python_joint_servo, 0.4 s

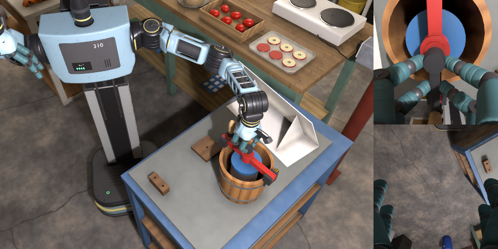R joints -23 146 65 83 -38 113 138, 372 -174 593, 0 0 -100, 0 100 0, 112, tips 19 -66 131, 19 66 131, -19 66 131, -19 -66 131. L joints 71 59 -51 66 -110 107 -62, 520 487 269, -3 2 -100, 47 -88 -4, 17, tips 18 15 129, 19 -18 130, -19 -12 131, -19 10 130. Torso joints 767. Base. Camera 1142 152 1199, -62 13 -77, 20 98 0
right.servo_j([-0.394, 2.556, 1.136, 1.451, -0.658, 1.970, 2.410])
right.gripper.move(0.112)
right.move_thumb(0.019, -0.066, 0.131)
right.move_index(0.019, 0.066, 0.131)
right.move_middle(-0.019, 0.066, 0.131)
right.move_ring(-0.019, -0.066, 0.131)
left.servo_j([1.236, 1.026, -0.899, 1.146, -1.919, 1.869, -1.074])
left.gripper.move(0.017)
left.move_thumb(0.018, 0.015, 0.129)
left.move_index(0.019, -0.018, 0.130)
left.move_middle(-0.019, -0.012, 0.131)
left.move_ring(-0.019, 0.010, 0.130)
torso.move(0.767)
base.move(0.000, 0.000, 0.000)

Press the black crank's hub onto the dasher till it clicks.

right.servo_j([-0.397, 2.561, 1.136, 1.446, -0.658, 1.970, 2.408])
left.servo_j([1.205, 1.014, -0.911, 1.116, -1.921, 1.831, -1.087])
left.gripper.move(0.002)
left.move_thumb(0.018, -0.019, 0.107)
left.move_index(0.019, 0.033, 0.083)
left.move_middle(-0.019, 0.036, 0.079)
left.move_ring(-0.019, -0.036, 0.083)
